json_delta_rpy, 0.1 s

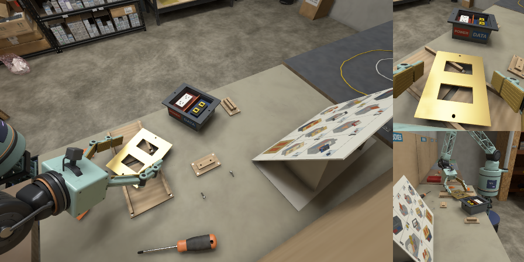R 648 -465 46, 70 42 -57, 51 -86 0, 156. Base. Camera 689 -809 570, 25 52 -82, 89 -45 -1

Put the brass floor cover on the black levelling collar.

{}
